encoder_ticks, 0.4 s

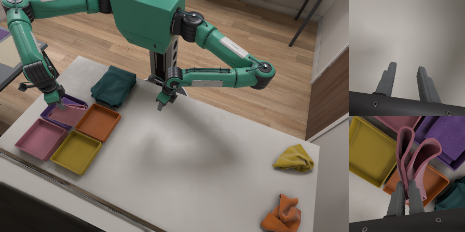R joints 104 32 -103 89 -79 80 -79, 656 -143 232, 6 6 -100, -71 -70 -8, 7. L joints 85 71 -86 135 86 -77 -34, 432 255 182, 15 -20 -97, -97 14 -18, 34. Torso joints 610. Base. Camera 934 502 1049, -47 -17 -86, -40 92 4
3229,2413,879,3055,1146,2962,1144,7,3020,2853,1073,3587,3027,1176,1659,34,610,0,0,2048

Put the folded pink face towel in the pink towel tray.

3203,2410,893,2924,1145,2958,1017,5,3020,2853,1073,3588,3027,1176,1660,34,610,0,0,2048
